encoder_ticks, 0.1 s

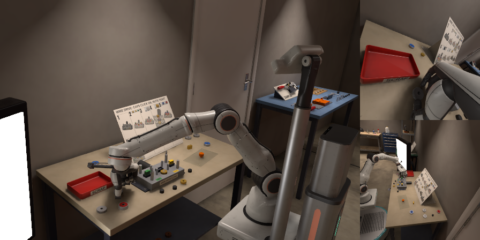R joints -49 34 82 -68 91 86, 579 365 2, 3 -4 -100, 64 -76 6, 26, tips 24 33 154, 23 99 157, 9 61 105, -14 57 94, -30 55 84. Torso joints 355. Base. Camera -326 1218 794, 55 -77 -34, -80 -60 6
1495,2432,2978,1275,3079,3028,26,24,33,154,23,99,157,9,61,105,-14,57,94,-30,55,84,355,0,0,2048

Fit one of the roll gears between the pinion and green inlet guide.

1494,2432,2977,1275,3079,3028,20,24,39,154,24,95,157,8,62,105,-14,57,94,-30,55,84,355,0,0,2048
